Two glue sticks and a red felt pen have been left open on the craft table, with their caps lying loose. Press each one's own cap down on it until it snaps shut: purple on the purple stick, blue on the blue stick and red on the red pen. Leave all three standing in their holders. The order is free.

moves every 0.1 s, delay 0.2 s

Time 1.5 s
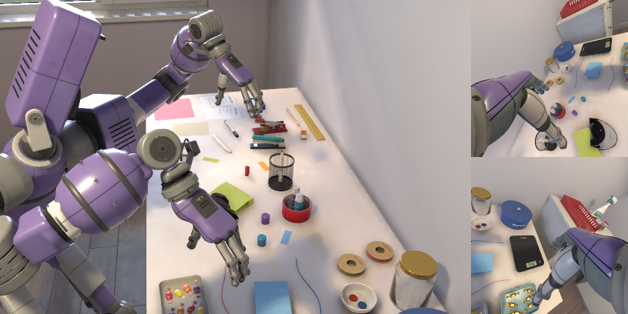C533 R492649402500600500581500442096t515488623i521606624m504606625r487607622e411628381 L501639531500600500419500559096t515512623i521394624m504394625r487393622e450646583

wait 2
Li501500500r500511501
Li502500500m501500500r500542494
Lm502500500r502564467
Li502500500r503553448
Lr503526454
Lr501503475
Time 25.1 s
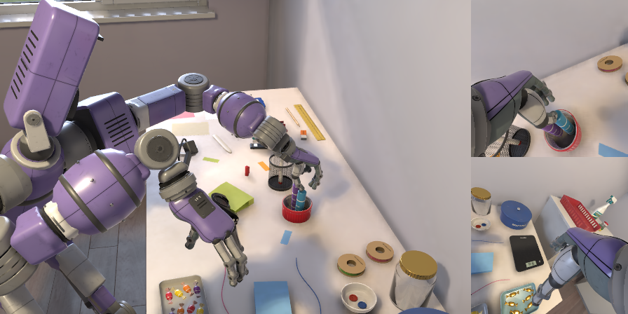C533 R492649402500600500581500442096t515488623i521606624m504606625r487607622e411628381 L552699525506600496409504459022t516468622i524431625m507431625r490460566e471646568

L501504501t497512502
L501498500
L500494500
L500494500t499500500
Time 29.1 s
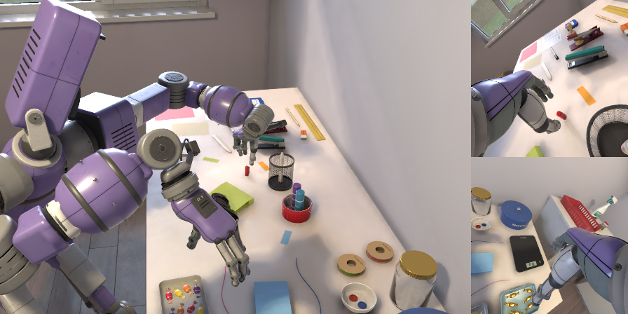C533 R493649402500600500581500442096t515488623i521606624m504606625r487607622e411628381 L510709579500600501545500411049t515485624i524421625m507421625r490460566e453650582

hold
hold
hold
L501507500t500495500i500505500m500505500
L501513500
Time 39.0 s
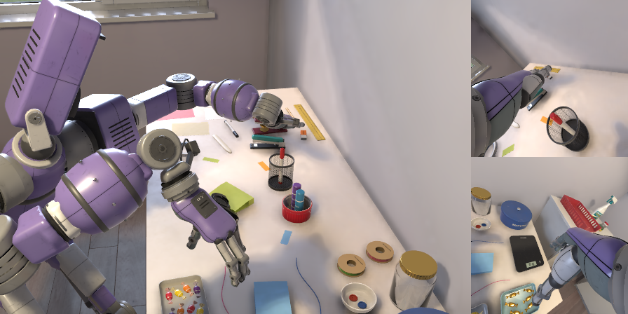C533 R492649402500600500581500442096t515488623i521606624m504606625r487607622e411628381 L540691568509599512465514407030t556397575i527357597m504347602r482355598e461649577

L508525508515500496500
L507524507513500496500t501500500
L505519505510500497500
L502513502506500498500
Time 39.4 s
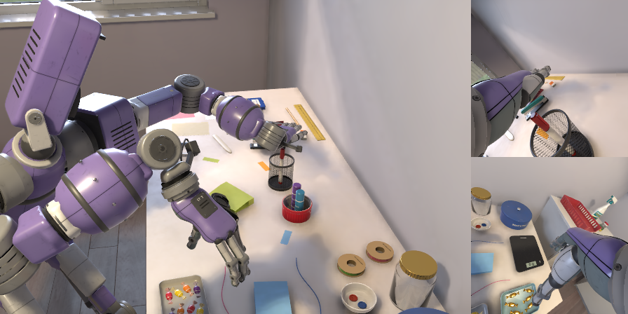C533 R492649402500600500581500442096t515488623i521606624m504606625r487607622e411628381 L545702573514593534467537413029t554396574i527357597m504347602r482355597e466649572

L501509501503500499500
L500507500
L500506500
L500506500
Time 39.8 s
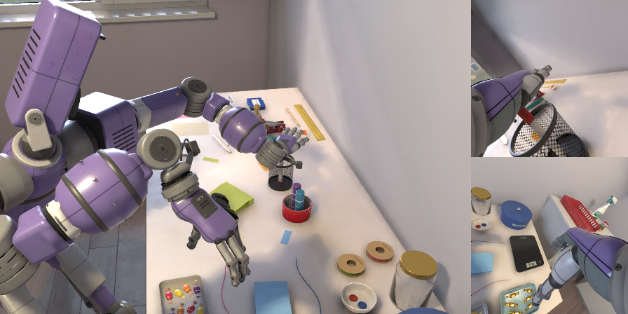C533 R492649402500600500581500442096t515488623i521606624m504606625r487607622e411628381 L546709575517588544468547418030t556396574i527357597m504347602r482355597e469650569

L500505500
L500505500
L500506500
L500507501
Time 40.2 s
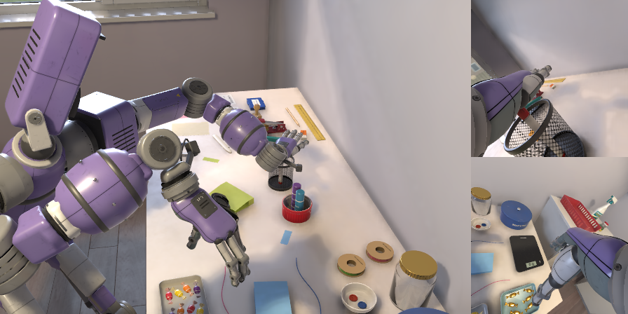C533 R492649402500600500581500442096t515488623i521606624m504606625r487607622e411628381 L546711575517588544468547418030t556396574i527357597m504347602r482355597e470650568

L500509501
L500510502e505498496
L499511502
L499512502
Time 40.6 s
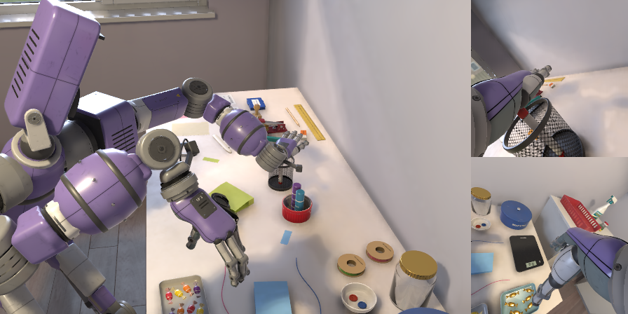C533 R492649402500600500581500442096t515488623i521606624m504606625r487607622e411628381 L546712575517589543468546417030t556396574i527357597m504347602r482355597e470650568

L499514503
L500516504
hold
hold
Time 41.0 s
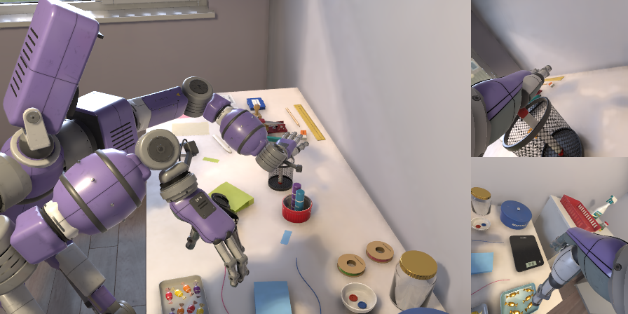C533 R492649402500600500581500442096t515488623i521606624m504606625r487607622e411627381 L546712575517589542468545417030t556396574i527357597m504347602r482355597e471649568

L499513503
L499511503
L500508503
L500505503
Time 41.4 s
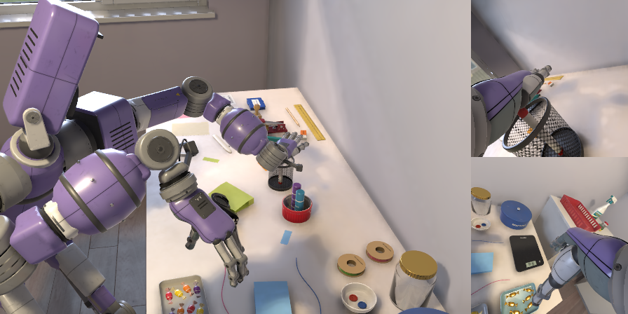C533 R492649402500600500581500442096t515488623i521606624m504606625r487607622e411627381 L546712574516590541468544416030t556396574i527357597m504347602r482355597e471649568

L500503502
L500501502
L499499501
L499498501
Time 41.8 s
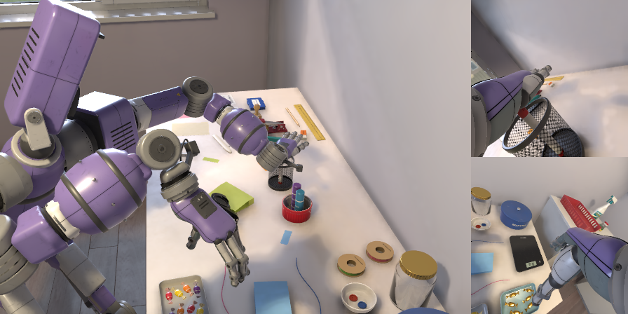C533 R492649402500600500581500442096t515488623i521606624m504606625r487607622e411627381 L546712575516589542468545417030t556396574i527357597m504347602r482355597e471649568

L500496501
L500492500
L500485500
L500477500
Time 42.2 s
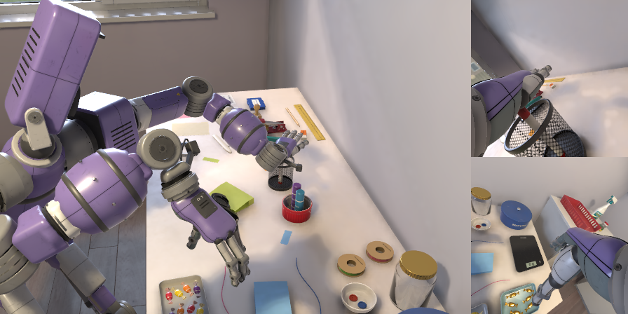C533 R492649402500600500581500442096t515488623i521606624m504606625r487607622e411627381 L546711575517589543468547417030t556396574i527357597m504347602r482355597e470649568

L500469500
L500465500
L500469500
L500478500
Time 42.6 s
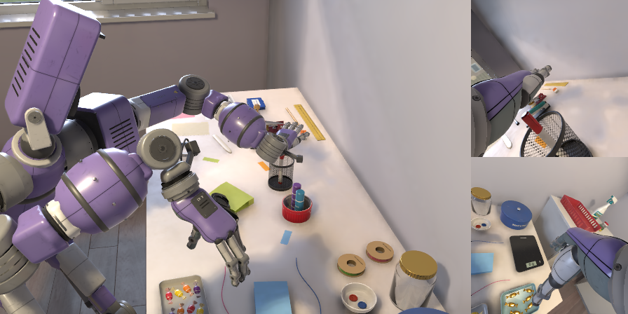C533 R492649402500600500581500442096t515488623i521606624m504606625r487607622e411627381 L546701575517588544468547418030t556396574i527356597m504347602r482355597e468649571

L501489500
hold
L500500500
hold
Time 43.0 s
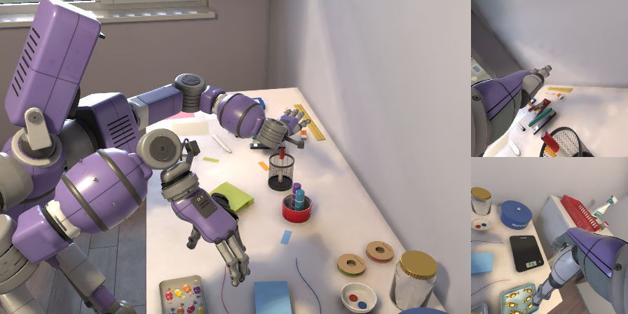C533 R492649402500600500581500442096t515488623i521606624m504606625r487607622e411627381 L546691575517588544468547418030t556396574i527356597m504347602r482355597e466648572

hold
hold
hold
hold
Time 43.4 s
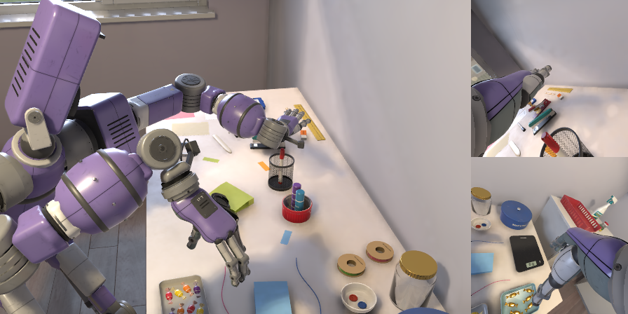C533 R492649402500600500581500442096t515488623i521606624m504606625r487607622e411627381 L546691575517588544468547418030t556396574i527356597m504347602r482355597e466648572

hold
hold
hold
hold
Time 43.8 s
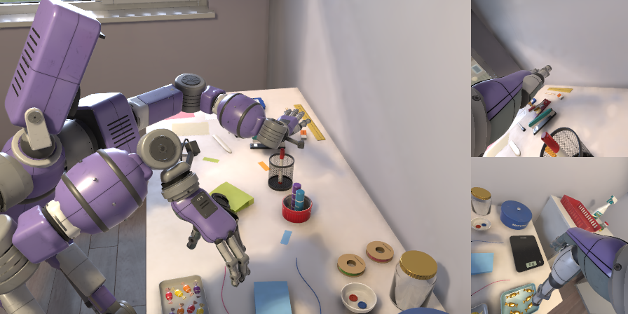C533 R492649402500600500581500442096t515488623i521606624m504606625r487607622e411627381 L546691575517588544468547418030t556396574i527356597m504347602r482355597e466648572

done
